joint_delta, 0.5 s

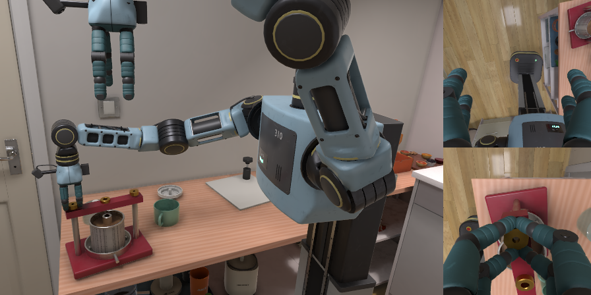R joints 66 19 -40 46 44 -101 92, 623 -262 1005, 0 0 -100, 19 -98 0, 0, tips 20 -7 129, 19 5 129, -19 5 129, -19 -1 128. L joints 154 10 -134 57 -27 109 -58, 455 122 1415, 0 0 -100, 0 -100 0, 112, tips 19 66 131, 19 -66 131, -19 -66 131, -19 66 131. Torso joints 791. Base. Camera 422 655 1490, -25 -91 -32, -97 24 5

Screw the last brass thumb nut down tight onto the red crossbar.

R495493519499482499783500t499516492i500475484m500475484r500522485 L497500499497499500498500 B500500500
